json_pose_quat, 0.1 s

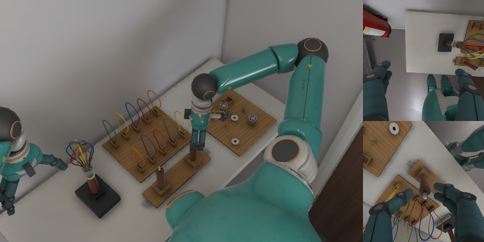R 346 -255 150, 3 7 -100, -70 71 3, 42, tips 0 -30 145, 12 28 146, -12 29 147. L 430 209 352, 2 1 -100, 0 -100 -1, 126, tips 0 75 145, 12 -74 147, -12 -74 147. Base. Camera -105 275 1155, 42 -43 -80, -72 -70 0
{"right": {"position": [0.346, -0.255, 0.150], "rotation": [0.027, -0.378, 0.925, 0.026], "gripper": 0.042, "thumb": [0.000, -0.030, 0.145], "index": [0.012, 0.028, 0.146], "middle": [-0.012, 0.029, 0.147]}, "left": {"position": [0.430, 0.209, 0.352], "rotation": [0.005, -1.000, 0.000, -0.008], "gripper": 0.126, "thumb": [0.000, 0.075, 0.145], "index": [0.012, -0.074, 0.147], "middle": [-0.012, -0.074, 0.147]}, "base": [0.000, 0.000, 0.000]}

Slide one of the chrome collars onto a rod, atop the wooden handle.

{"right": {"position": [0.341, -0.270, 0.183], "rotation": [0.023, -0.378, 0.925, 0.025], "index": [0.012, 0.029, 0.146]}}
